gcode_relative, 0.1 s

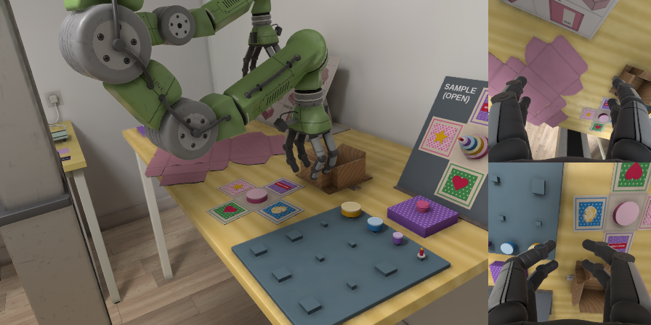R 426 -143 112, 0 1 -100, -14 99 1, 40, tips 19 -28 147, 18 28 146, -18 28 146, -18 -28 146. L 575 272 249, 0 0 -100, 31 -95 0, 126, tips 18 74 147, 18 -74 147, -18 -74 147, -18 74 147. Base. Camera -50 -779 476, 40 83 -39, 87 -48 -10

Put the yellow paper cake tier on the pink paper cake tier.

T1 G91 G1 X11.2 Y-19.7 Z-5.0 A0.0 B0.0 C0.0 S39.8
